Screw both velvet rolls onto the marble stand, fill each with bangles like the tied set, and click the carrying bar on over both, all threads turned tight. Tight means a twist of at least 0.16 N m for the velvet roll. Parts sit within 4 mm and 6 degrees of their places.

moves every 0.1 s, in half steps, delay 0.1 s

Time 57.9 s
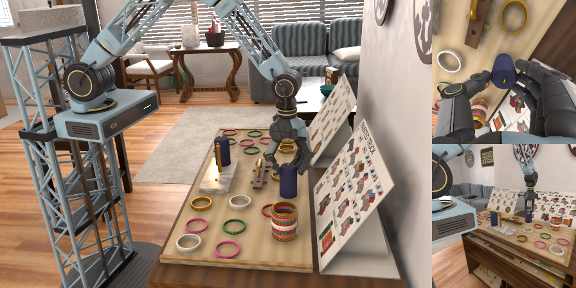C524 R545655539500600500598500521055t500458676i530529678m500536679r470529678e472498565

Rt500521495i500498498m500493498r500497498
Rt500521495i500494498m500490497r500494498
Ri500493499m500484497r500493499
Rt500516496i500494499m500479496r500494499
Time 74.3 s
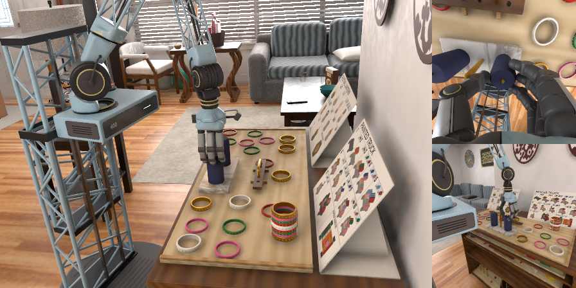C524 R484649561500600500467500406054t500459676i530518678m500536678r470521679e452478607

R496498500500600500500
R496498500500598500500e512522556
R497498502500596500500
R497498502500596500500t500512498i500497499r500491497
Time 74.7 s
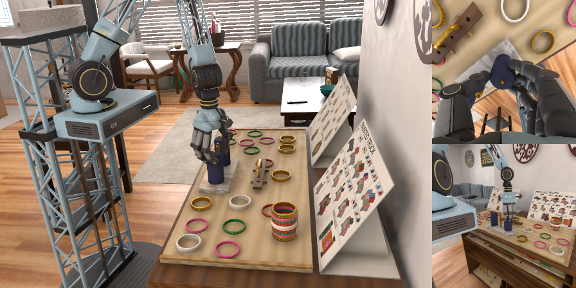C524 R484649562500600500412500452054t500458676i530518677m500536678r470521679e454483618

R498498501502594499500
R498498501502594499500e510528552
R498498501500582500500
R501498502500558500500
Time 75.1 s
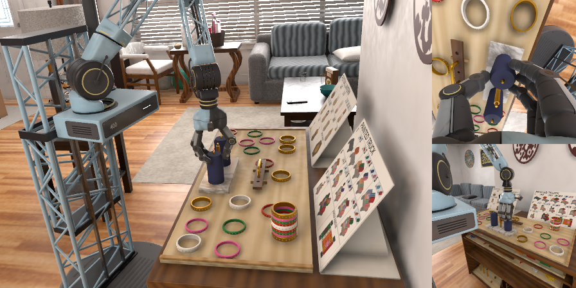C524 R483649562500600500401500517054t500458676i530518678m500536678r470521679e457489629

R500498500500532500500
R500498500500512500500
hold
hold
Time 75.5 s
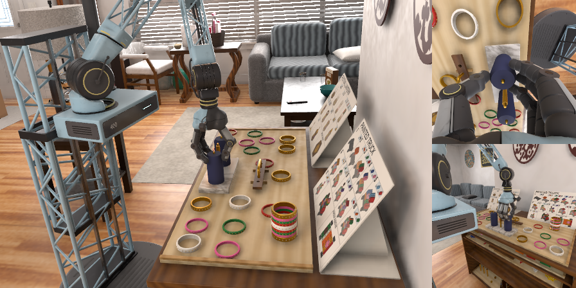C524 R483649562500600500405500532054t500459676i530518678m500536678r470521679e457490631

R500496500t500507499i500498500m500497500r500495499
Rt500501500i500499500m500499500r500499500
R500496500t500499500i500501500m500501500r500501500
R500496500
R500492500t500499500i500501500m500501500r500501500
R500488500t500499500i500501500m500501500
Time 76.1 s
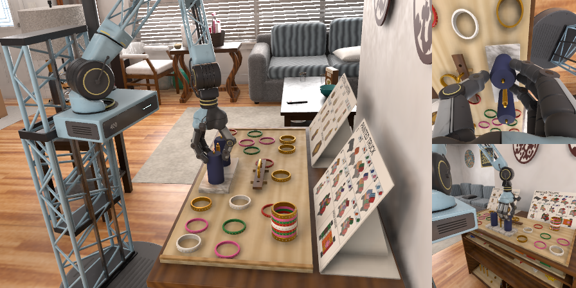C524 R483649562500600500405500531057t500457676i530520678m500537678r470523679e457490631

R500482500500490500500t500495500i500504499m500504500r500504499
R500478500500474500500i500510499m500505500r500509499
R499480498500452500500t500497500i500512500m500504500r500510499
R499486498500434500500t500500499i500513501m500501500r500511500
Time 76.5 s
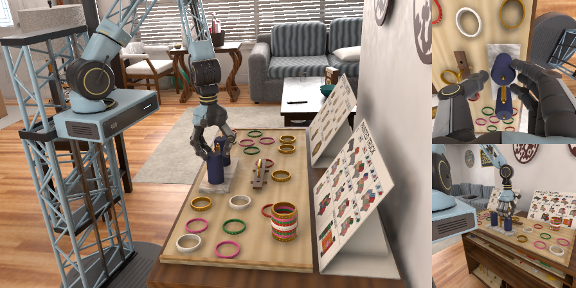C524 R484645562500600500402500518064t500454676i530526677m500541678r470528678e452485628

R499494498500418500500t500502500i500511501m500499500r500509500e484472461
R500498500500406500500i500507500m500498500
R502500499498402501500t500503500m500498500
R501500497498400501500t500503500m500498500
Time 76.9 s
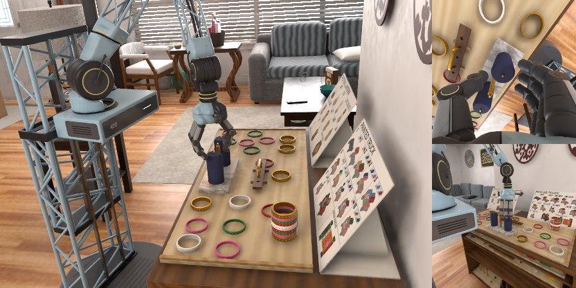C524 R483644562500600500410500457063t500455676i530538678m500541678r470538678e449479619

R500498500500398500500t500503500
R500498500500398500500t500503500
R501498497500398500500
R502500499500396500500e488484452
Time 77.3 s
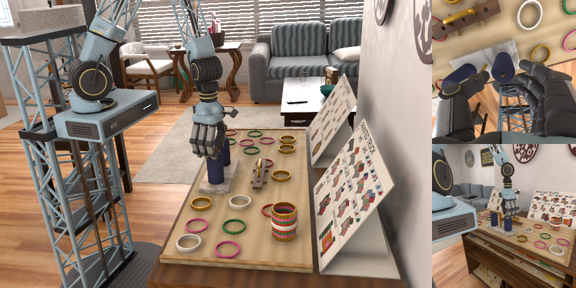C524 R483644562500600500464500407059t500458676i530539678m500539678r470539678e446474607

R503500501500394500500
R500500500500394500500
R500498500500394500500
R500498500500392500500
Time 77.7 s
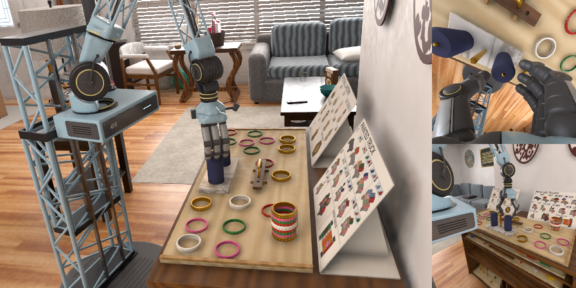C524 R484644562500600500541500409058t500458676i530539678m500539678r470539678e443472597

R501500502500390500500
R501500502500390500500
R500500500500390500500e490494464
R500498500500388500500
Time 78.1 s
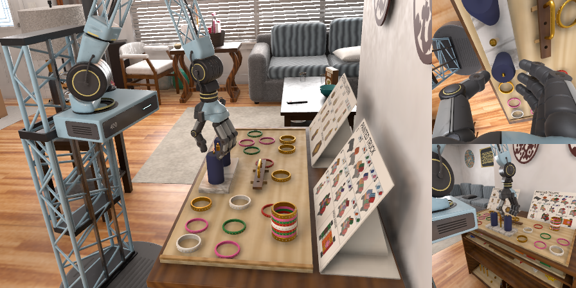C524 R484644562500600500595500468058t500458676i530539678m500539678r470539678e440470587

R501498502500388500500
R500500500500390500500
R498500501498390501500
R498500501498388501500
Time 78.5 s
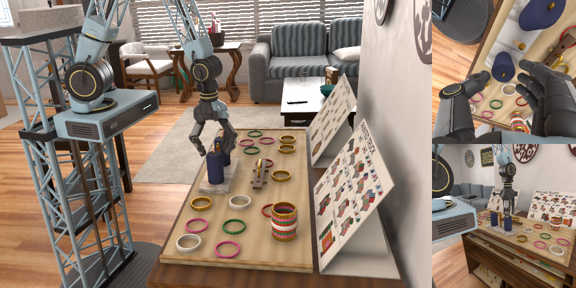C524 R484644562500600500588500548058t500458676i530539678m500539678r470539678e438469579

R498500501500386500500
R499500498500384500500
R499500498500386500500
R498500501500388500500
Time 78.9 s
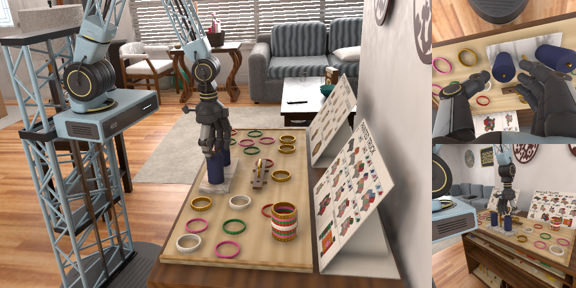C524 R484643562500600500521500598058t500458676i530539678m500539678r470539678e435469570

R498500501500388500500e490502464
R497500499500388500500
R498500501500388500500
R499500498500390500500
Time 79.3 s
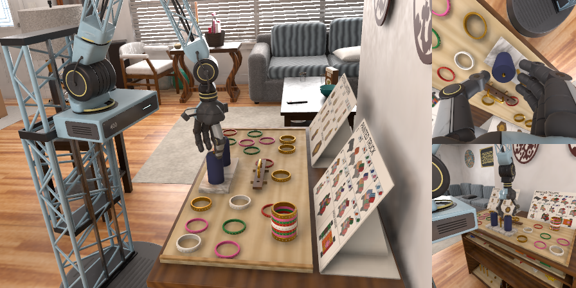C524 R484644562500600500441500581058t500458676i530539678m500539678r470539678e433470561

R499506498500402500500
R500512500500416500500
R500518500500442500500
R500520500500466500500t500501500i500499500m500499500r500498500
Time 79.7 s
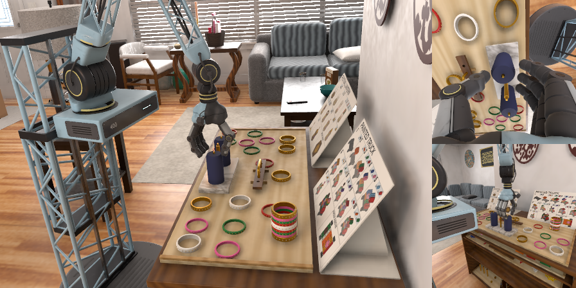C524 R484645562500600500403500525058t500458676i530539678m500539678r470539678e434472553

R498518501500484500500t500505500i500495500m500495500r500495500
R500516500r500494500
Rt500500499i500495500m500495500r500494500
Rt500499500i500495500m500499500r500494500
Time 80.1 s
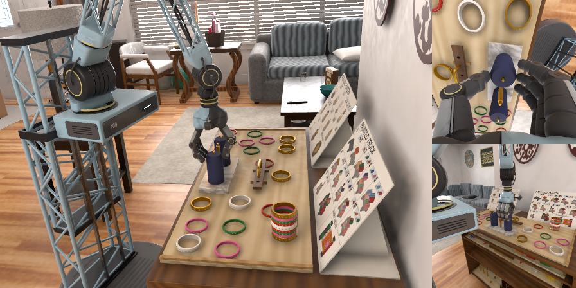C524 R484649562500600500401500514054t500460676i530535678m500537678r470534678e436474552

Ri500495500m500499500r500494500
Ri500495500r500494500
Ri500495500r500494500
Ri500495500r500494500
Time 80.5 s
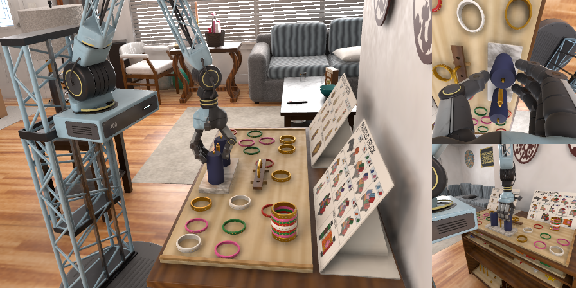C524 R484649562500600500401500514056t500458676i530529678m500537678r470528678e436474552

Ri500495500r500494500
Ri500495500r500494500
Ri500495500r500494500
Ri500495500r500499499
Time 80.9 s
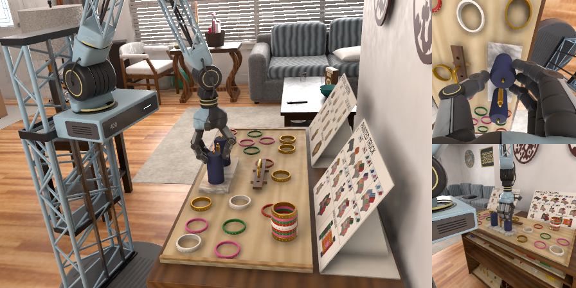C524 R483649562500600500401500514056t500458676i530523678m500537678r470522679e436474552

Ri500495500
Rt500502500i500499500m500499500r500497499
R500502500500502500500t500509498i500497499m500495499r500493498
R500502500500522500500t500516496i500494497m500492498r500489497
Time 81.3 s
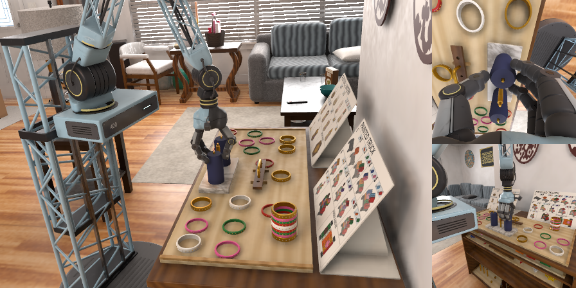C524 R483649562500600500401500515056t500458676i530521678m500537678r470521678e437474552

R500500500500548500500t500519496i500492497m500490498r500489497
R500500500500576500500e510492541
R500500500500600500500
R500500500500612500500r500490497
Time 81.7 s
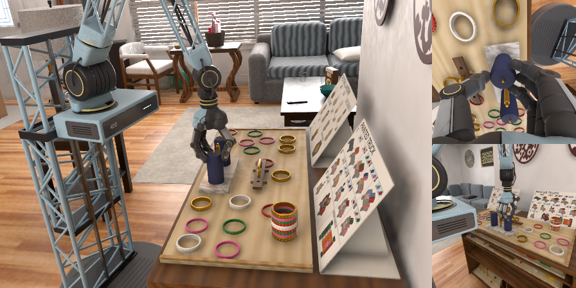C524 R484649562500600500416500554053t500460675i530520678m500535678r470520678e439473559

R500500500500614500500
R502500499500612500500
R502500499500612500500
R502500499500614500500
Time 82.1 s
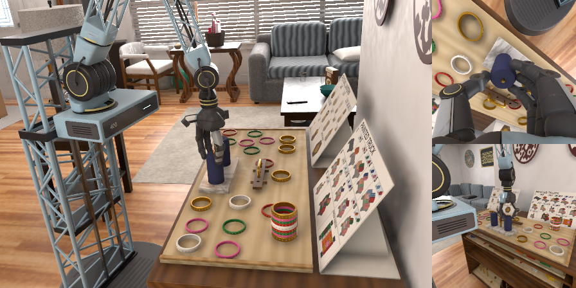C524 R484649562500600500484500599053t500460675i530520678m500536678r470520678e441472568

R501500497500614500500
R501500497500612500500e511500547
R501500497500612500500
R501500497500612500500
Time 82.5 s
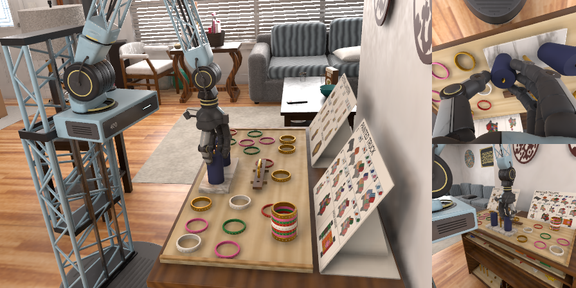C524 R484649562500600500563500577053t500460675i530520678m500536678r470520678e443472577

R501500497502614499500
R499500498502614499500
R499500498500612500500e513506550
R499500498500612500500
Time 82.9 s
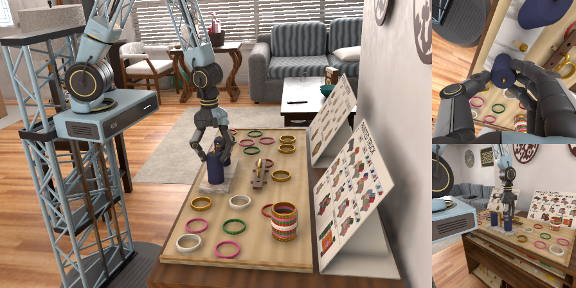C524 R484649562500600500600500504053t500460675i530520678m500536678r470520678e446473586

R499500498500612500500
R498500497502612499500
R498500497500612500500e514512552
R498500497500612500500
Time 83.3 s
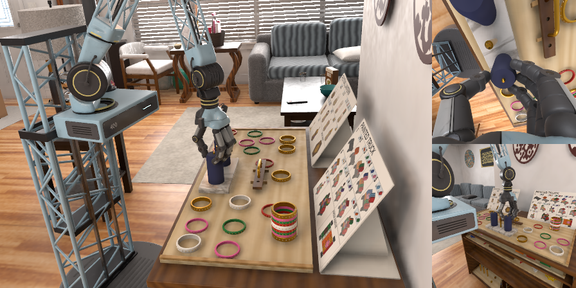C524 R484649562500600500570500428053t500460676i530520678m500536678r470520678e448475596

R497500499500610500500
R496502498500606500500e515516554
R497502499500602500500
R497500499500600500500
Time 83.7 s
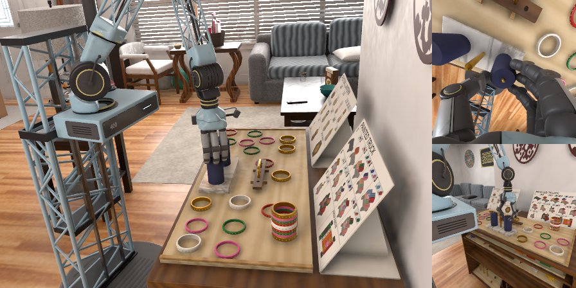C524 R484649562500600500496500400053t500460676i530520678m500536678r470520678e452478607

R497502499500600500500e512522553
R497502499500598500500
R497502499500596500500e514526555
R497502499500594500500
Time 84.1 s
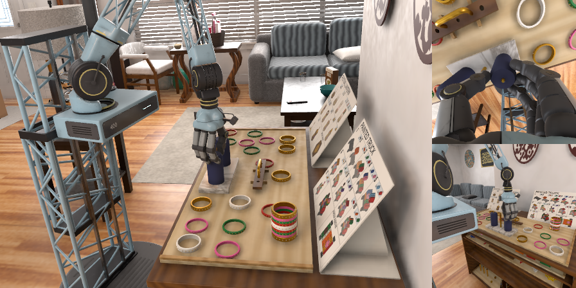C524 R484649562500600501430500429053t500460676i530520678m500536678r470519678e454483618

R498502501500594500500
R498502501500594500500
R498502501500592500500e514530552
R498502501500592500500
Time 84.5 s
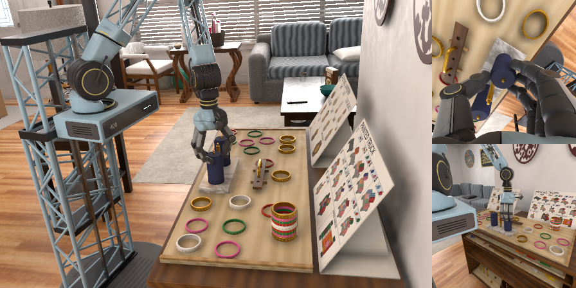C524 R484649562500600501400500491053t500460676i530520678m500536678r470519678e457489629

R500502500500582500500
R499502498500558500500
R499502503500536500500i500498499m500489498r500485496
hold
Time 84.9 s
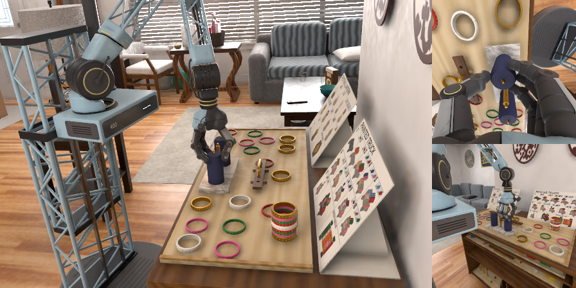C524 R483649562500600500408500540053t500460676i530514676m500536678r470523679e458493634

Ri500502501r500483495
hold
Ri500499500
R501500502t500510498m500494499r500490497
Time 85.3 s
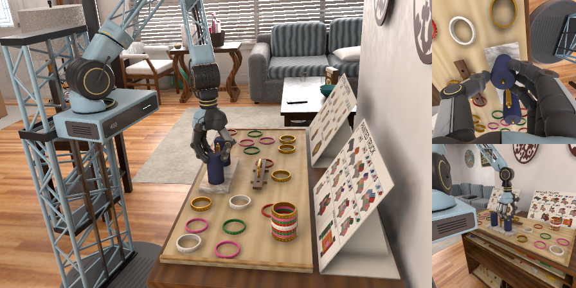C524 R483649562500600500410500543053t500460676i530517677m500536678r470523679e458493634

R501500502501502502500t500502500i500499500m500499500r500499500e501506509
R499498503t500499500i500500499m500501500r500501500e500506507
Ri500501500
Rt500499500m500501500r500501500
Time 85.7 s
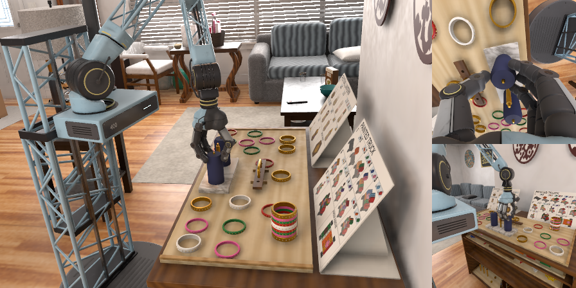C524 R483649562500600500410500544056t500458676i530518677m500537678r470524680e458494635

R501496502i500501500m500501500
R501490502t500496500i500504500m500504500r500504500
R500482500t500492500i500513500m500507500r500510499
R500476500t500493500i500519500r500511498
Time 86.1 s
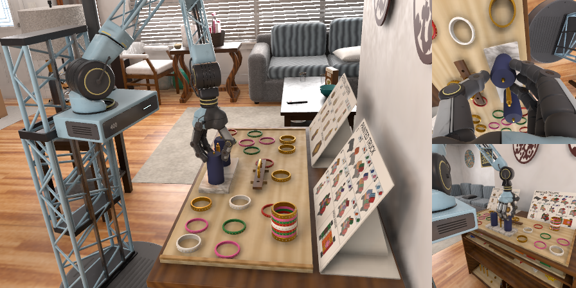C524 R483648562500600500410500544060t500456676i530520677m500539678r470526680e457492636

R500470500t500497500i500517501m500503500r500511499
R498470501i500512501m500500499r500509499
R500478500t500502500m500498500
R500488500t500503500m500497500
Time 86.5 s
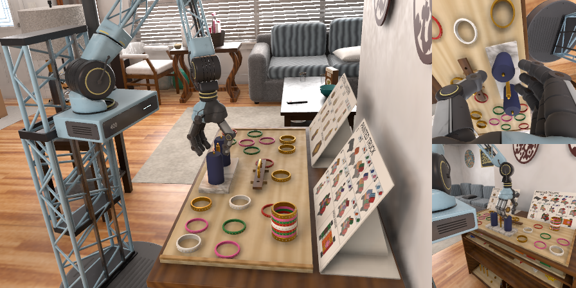C524 R483642562500600500410500544068t500451676i530539678m500543678r470539678e452489637

Rt500504500i500501500r500501500
Rt500504500
hold
Rt500503500
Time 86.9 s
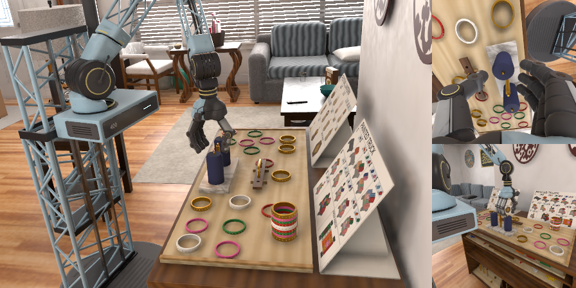C524 R483641562500600500410500544062t500456676i530540678m500540678r470541678e451489637

Rt500501500i500503500m500501500r500502501
Rt500490504i500518502m500511503r500518502
Rt500472505i500546500m500529504r500551498
Rt500460501i500567488m500540501r500568486
Rt500464498i500563478m500539497r500563477
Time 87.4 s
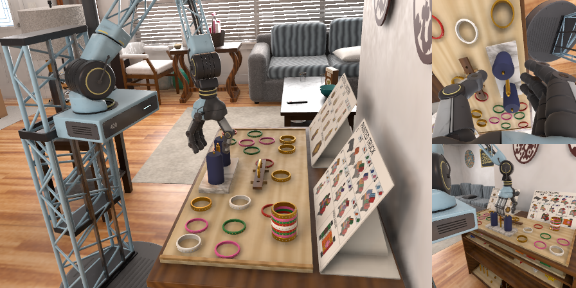C524 R483641562500600500410500544095t500441681i530570681m500559682r470573681e452489637

Rt500472495i500532485
Rt500485496i500516489r500518488
Ri500510492r500507495
hold
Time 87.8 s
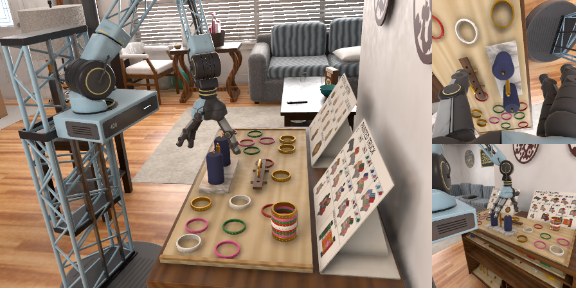C524 R483641562500600500410500544152t500409677i530618662m500590679r470623658e452489637

R500496500t500501499i500505496m500497500
R501486497t500505500m500494500
R509478492500498500500t500509500m500491500
R523478480500492500500t500510499m500490499
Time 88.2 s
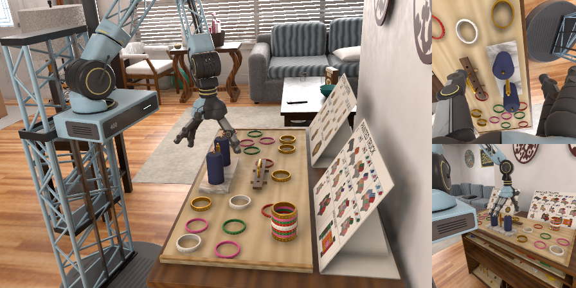C524 R484639562500600500410500544151t500412676i530625657m500586679r470624658e450488637

R539488468501488502500t500510499m500490499
R549506457501482502500t500508499m500490499e549526473
R555522452501476502500t500507500m500490500
R556532453502474503500t500506500m500489500
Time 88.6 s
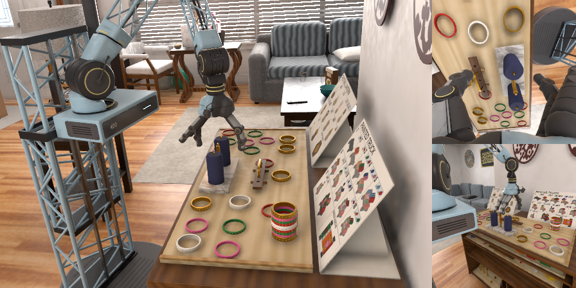C524 R492638554498600501406498534126t500423676i530625657m500572678r470624658e459492631

R554536454500472504500t500507500m500489500
R553538455499472503500t500507500m500489500
R554540457500472500500t500508500m500489500
R553540455501470502500t500508500m500488500
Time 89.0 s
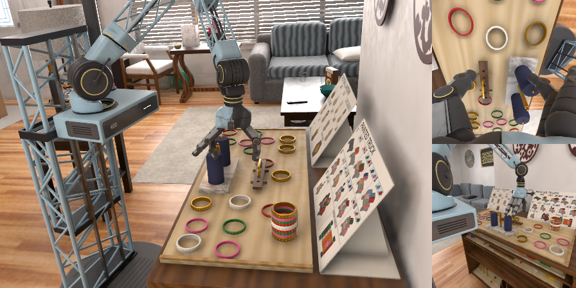C524 R504646545495600501401495514106t500430676i530625657m500559678r470624658e472501622

R552538454499470503500t500509500m500488499e551548465
R553538455499470503500t500509500m500488494
R552538458499470503500t500509500m500488489
R551538456498472501500t500509500m500489485
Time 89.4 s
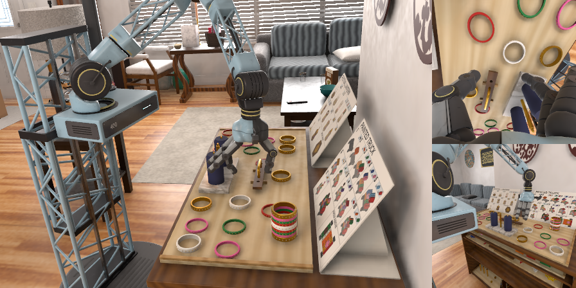C524 R515654535492600500401492491081t500440676i530625657m500544675r470623658e483512614

R551538456498472501500t500509500m500490488
R554540457498472501500t500509498m500491493
R554540457498474501500t500510493m500490497
R547536461498478501500t500511488m500490499
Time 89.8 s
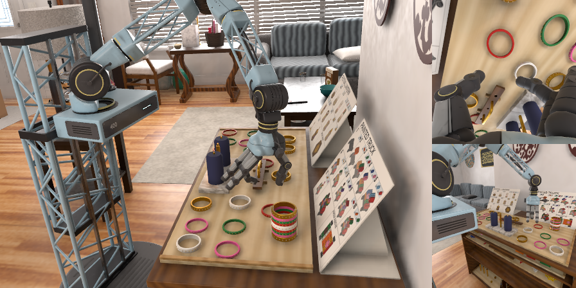C524 R526663526490599497405489470058t500450675i530625657m500531661r470623658e491522605

R538532466498482501500t500511485m500490500e525546476
R529530474498486501500t500510487m500495500
R520528483497490499500t500510492m500495500
R509520492499496498500t500508497m500496500
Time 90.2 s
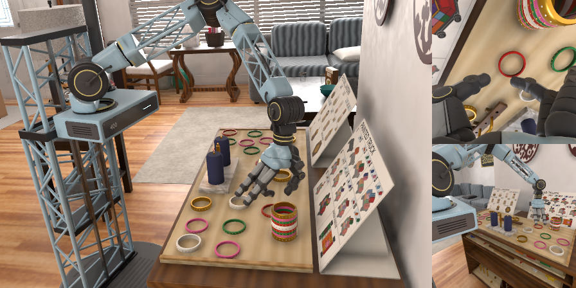C524 R534670519488599495410487459034t500464659i530625657m500521660r470623658e495531601

R503510498t500507500
R502504499t500505501
Rt500506501
Rt500505500
